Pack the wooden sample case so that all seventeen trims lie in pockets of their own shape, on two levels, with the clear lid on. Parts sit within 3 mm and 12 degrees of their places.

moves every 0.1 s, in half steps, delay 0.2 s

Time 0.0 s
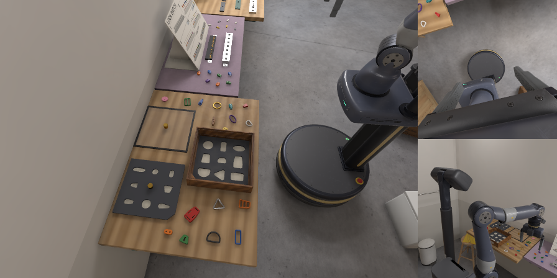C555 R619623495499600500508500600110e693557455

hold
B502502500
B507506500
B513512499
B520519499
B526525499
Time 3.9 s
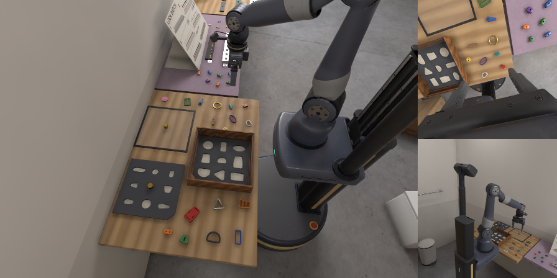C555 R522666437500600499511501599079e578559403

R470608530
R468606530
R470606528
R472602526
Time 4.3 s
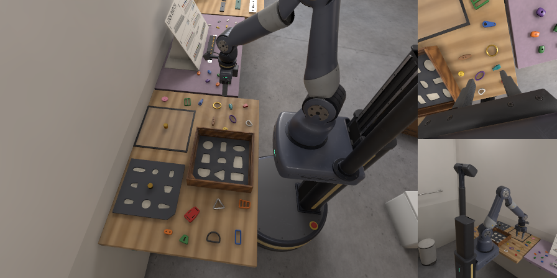C555 R515690444500600499512501599054e559568416

R478578520
R488552512
R496522506
R498506502
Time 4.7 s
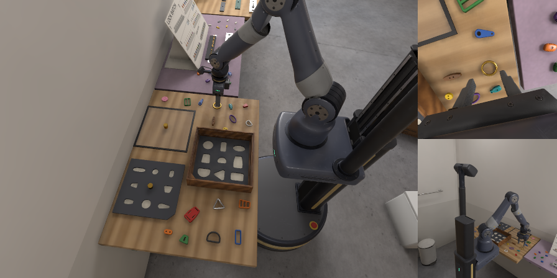C555 R510710448500600499512501599054e546579425

hold
hold
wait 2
R502498500
R502496500
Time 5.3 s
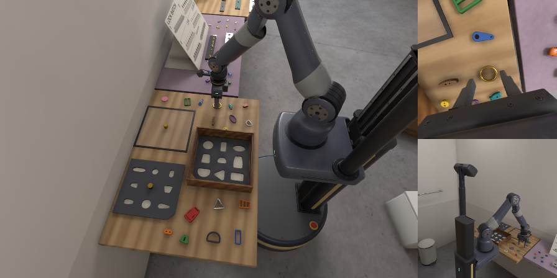C555 R509711449499600500512500599054e546580425

hold
hold
hold
R502516502
R502532504
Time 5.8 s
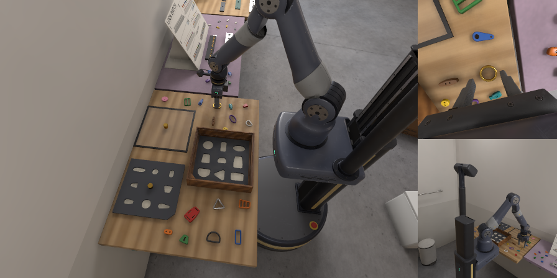C555 R510711449499600500512500599054e546580425

R500530504
R500520502500500500483
R502510500
hold
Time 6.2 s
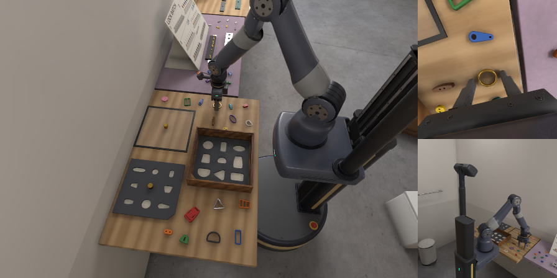C555 R509717449500600500512500599053e543584428

hold
R502496500
R500476498
R498454490500498500494
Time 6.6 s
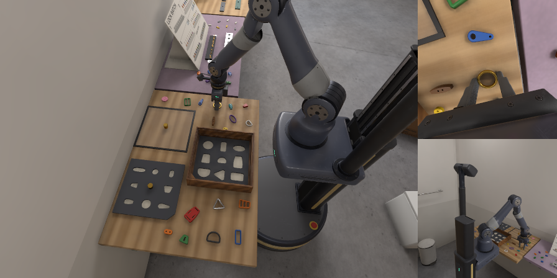C555 R510717449500600500512500599041e543584428

R494428464500496500500
R491416436500492500500
R487440414500488500500
R483472400500486500500
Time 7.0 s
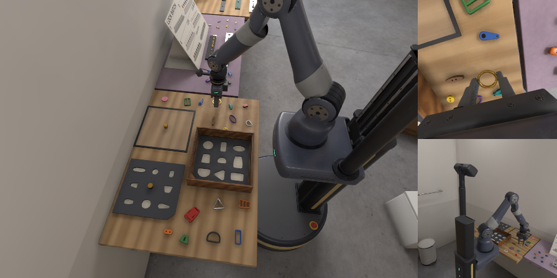C555 R508703442499600500508500600041e549575418

R483492394500486500500
R483498396498486500500
R481500396498486500500
R481500394498486500500
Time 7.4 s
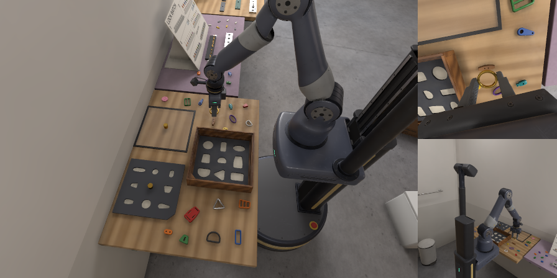C555 R504700420500600500498500600041e550571406

R483500396498488500500
R485500404498488500500
R489500430500490500500
R492500456500494500500
